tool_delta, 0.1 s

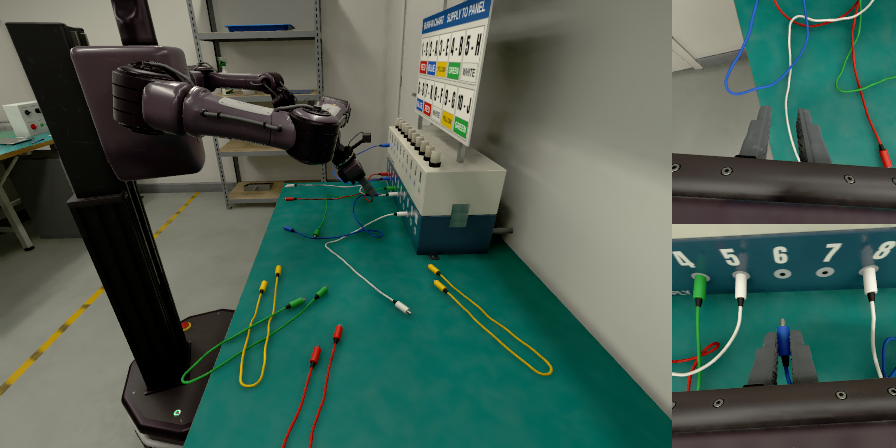R 101 368 923, 61 79 4, 7 0 -100, 11. L -81 311 1214, 54 82 -18, -32 0 -95, 24. Base. Camera 449, -1 46 89, 100 2 0

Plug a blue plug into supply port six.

R514499527496500505489 L500501500 B500500500
